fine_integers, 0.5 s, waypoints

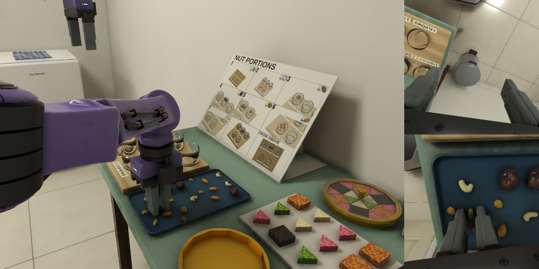R 423 -357 19, 0 0 -100, 100 -5 0, 17. L 492 109 303, 0 0 -100, 0 100 0, 94. Base. Camera 138 -782 413, 63 66 -41, 73 -68 3
42253,-35665,1917,22799,21607,-14,1713,49173,10868,30313,-4,31415,6,9400,0,0,0

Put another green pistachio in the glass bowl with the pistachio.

42197,-35672,1754,22788,21596,24,713,49162,10897,30312,-4,31414,1,9400,2,1,-4
